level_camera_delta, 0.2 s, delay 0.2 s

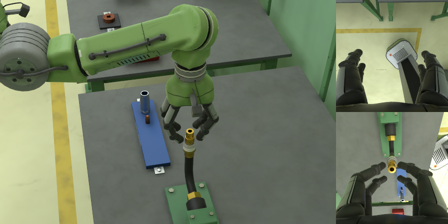R 41 786 822, 0 100 0, -99 0 -16, 25, tips 18 -21 147, 18 21 146, -18 20 147, -18 -20 146. L -411 793 1088, 2 100 -1, 16 -1 -99, 126, tips 18 74 147, 18 -74 147, -18 -74 147, -18 74 147. Base. Camera 979, 0 67 75, 100 0 0

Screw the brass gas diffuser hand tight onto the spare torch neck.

R487500490501391500499t500500500i500500500m500500500r500501500 L500500500 B500500500
